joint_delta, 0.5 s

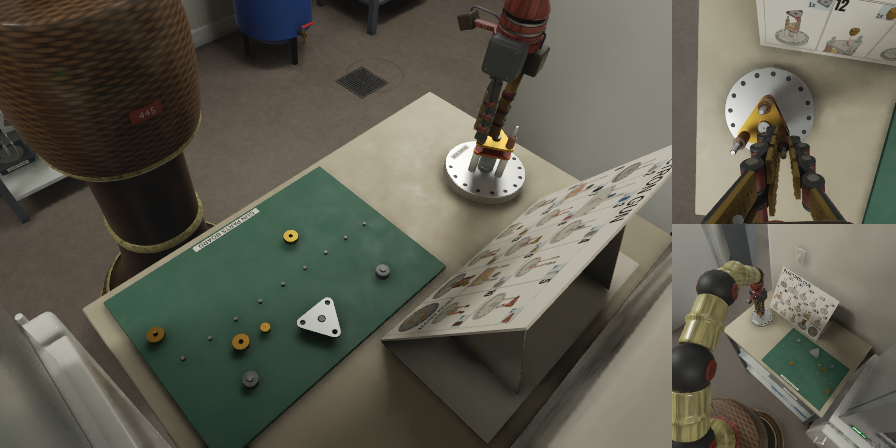R joints -33 48 25 58 0 48 23, 642 404 126, -1 0 -100, 18 -98 0, 10. Torso joints 411. Base. Camera 935 -236 666, -45 44 -78, 68 73 2

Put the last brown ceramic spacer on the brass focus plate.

R500499500500500500500510 B500500500
